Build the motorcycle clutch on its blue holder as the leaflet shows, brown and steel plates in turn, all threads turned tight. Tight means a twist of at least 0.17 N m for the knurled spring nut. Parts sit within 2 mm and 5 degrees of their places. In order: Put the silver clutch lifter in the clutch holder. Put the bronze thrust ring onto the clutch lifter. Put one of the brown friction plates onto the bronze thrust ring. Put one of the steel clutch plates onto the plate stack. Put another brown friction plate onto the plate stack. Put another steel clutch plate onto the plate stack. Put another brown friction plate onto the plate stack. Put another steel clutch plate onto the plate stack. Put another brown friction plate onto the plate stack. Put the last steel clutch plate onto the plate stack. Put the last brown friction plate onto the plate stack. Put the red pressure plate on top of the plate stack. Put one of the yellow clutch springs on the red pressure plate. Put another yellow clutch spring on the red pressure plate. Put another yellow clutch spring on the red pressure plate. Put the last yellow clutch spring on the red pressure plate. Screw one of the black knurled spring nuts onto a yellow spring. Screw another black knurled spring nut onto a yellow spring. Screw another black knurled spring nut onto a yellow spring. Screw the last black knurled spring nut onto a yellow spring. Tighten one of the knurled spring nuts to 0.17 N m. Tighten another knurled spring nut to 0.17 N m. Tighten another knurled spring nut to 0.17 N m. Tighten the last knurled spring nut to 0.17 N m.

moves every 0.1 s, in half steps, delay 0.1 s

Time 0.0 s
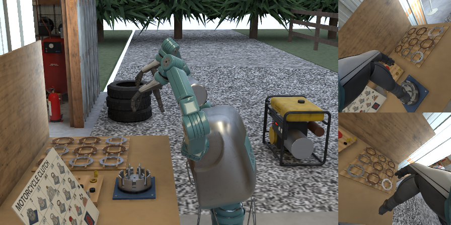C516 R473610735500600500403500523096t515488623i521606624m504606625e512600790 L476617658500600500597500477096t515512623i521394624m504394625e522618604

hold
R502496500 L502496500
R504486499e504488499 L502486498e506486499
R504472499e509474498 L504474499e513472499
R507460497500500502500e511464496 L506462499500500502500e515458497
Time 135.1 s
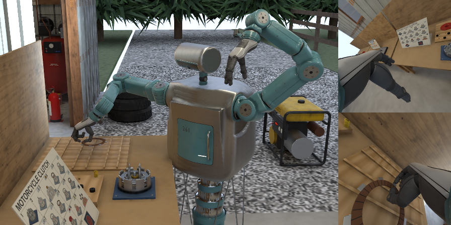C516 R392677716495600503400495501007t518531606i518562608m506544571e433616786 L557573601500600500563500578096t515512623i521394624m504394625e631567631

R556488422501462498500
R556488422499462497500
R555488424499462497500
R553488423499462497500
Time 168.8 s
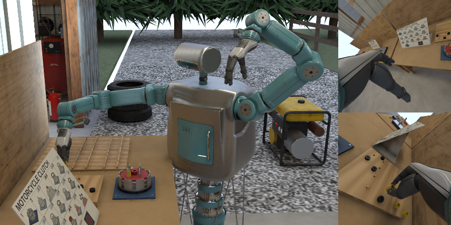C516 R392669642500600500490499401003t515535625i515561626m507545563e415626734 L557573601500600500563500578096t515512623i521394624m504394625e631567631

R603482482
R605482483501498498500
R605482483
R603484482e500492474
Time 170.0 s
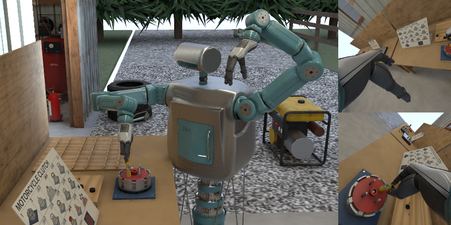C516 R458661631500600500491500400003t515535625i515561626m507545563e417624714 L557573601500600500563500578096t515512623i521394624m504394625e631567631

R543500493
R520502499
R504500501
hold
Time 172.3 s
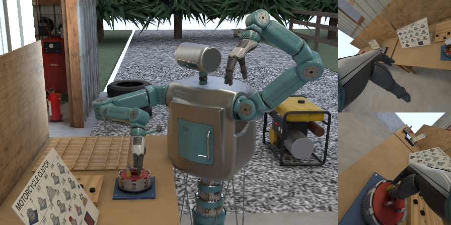C516 R468674629500600498491498400006t515533625i515563626m507545563e420631709 L557573601500600500563500578096t515512623i521394624m504394625e631567631

Rt501498500m500499504
hold
Rt500499500i500499500m500499508
R500496500
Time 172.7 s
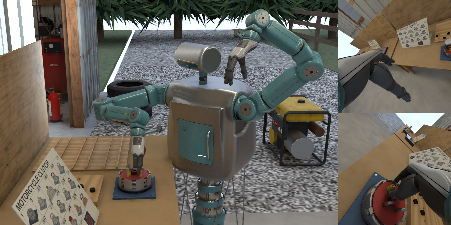C516 R468674629500600498491498400009t516530625i515565626m507544566e420631709 L557573601500600500563500578096t515512623i521394624m504394625e631567631

R500480500
R498462499m499500502
R490456501m499500502e493468503
R476462503500502500500m500500502
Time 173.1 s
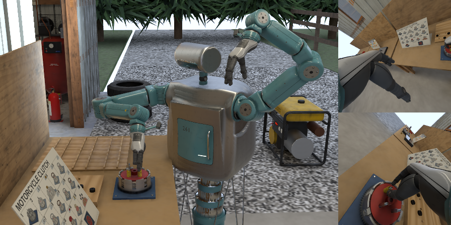C516 R468669629500600497491497400008t515530625i515564626m506543572e420629709 L557573601500600500563500578096t515512623i521394624m504394625e631567631

R448474509500504500500m500500502
R422486513500506500500
R404494516500508500500
R395498517503508499500
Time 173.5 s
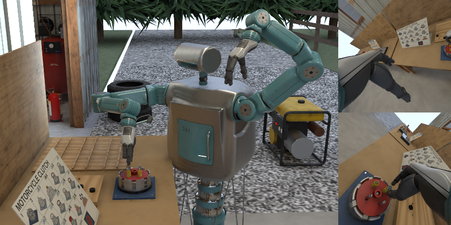C516 R455664631500600497488497401008t515530625i515564626m506543574e417625716 L557573601500600500563500578096t515512623i521394624m504394625e631567631

R394500516503508499500
R394502516500510500500
R393506518500510500500e495494547
R393510518502510501500
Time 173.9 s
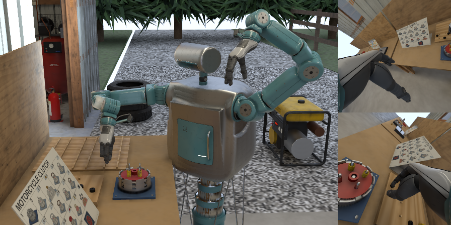C516 R433664635501600498482498402008t515530624i515564626m506543574e415625728 L557573601500600500563500578096t515512623i521394624m504394625e631567631

R395512517502508501500
R395516517502508501500
R394516516500508500500
R394514516499510502500
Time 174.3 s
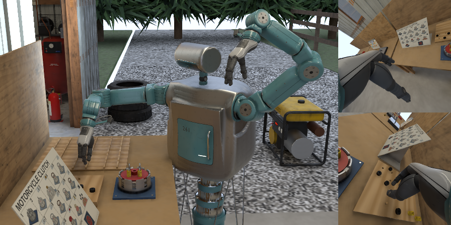C516 R410667639501600500476500403008t515530624i515564626m506543574e415625734 L557573601500600500563500578096t515512623i521394624m504394625e631567631

R395512517501510503500
R395514517502510501500
R395516517502508501500
R398514517500508500500e499498476
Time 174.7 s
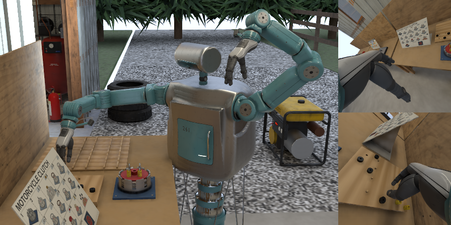C516 R387670642500600500469500405008t515530624i515564626m506543574e415626735 L557573601500600500563500578096t515512623i521394624m504394625e631567631

R409512514500508500500
R424508510501508503500
R457508507501504503500
R484502502
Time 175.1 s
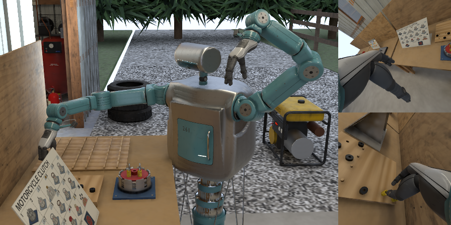C516 R370672645500600500464500407008t515530624i515564626m506543574e415626729 L557573601500600500563500578096t515512623i521394624m504394625e631567631

hold
hold
R500522500t500498500i500502500
R500544500t500497500i500503500
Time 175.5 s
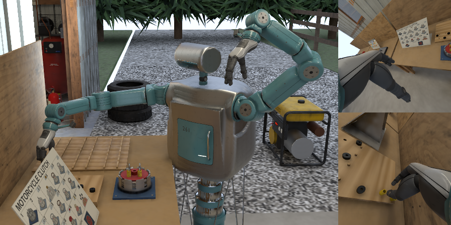C516 R369672645500600500464500407008t515530625i515564626m506543574e415627728 L557573601500600500563500578096t515512623i521394624m504394625e631567631

R500550500
R500540500
R500530500
R500522500
